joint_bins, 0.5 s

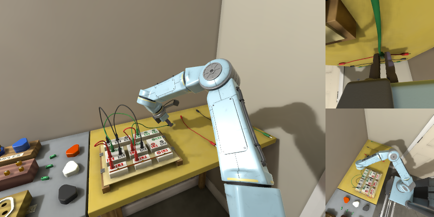R joints 31 48 55 91 -103 103 -80, 612 -89 34, 0 -56 -83, 100 0 0, 10. Torso joints 348. Camera 0 198 426, 84 -35 -41, -39 -92 -4

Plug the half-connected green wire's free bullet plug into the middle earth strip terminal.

157 124 164 109 169 124 99 0 128
